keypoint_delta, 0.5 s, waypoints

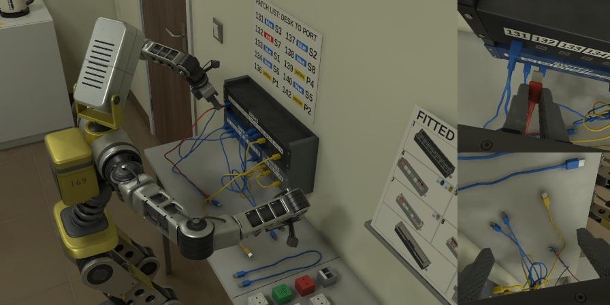R 125 1060 1130, -22 85 48, -90 0 -43, 100. L -48 939 1645, 44 87 22, 43 1 -90, 14. Base. Camera 1245, 0 57 82, 100 0 0

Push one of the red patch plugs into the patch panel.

R500500500 L525524511494499513505499488 B500500500
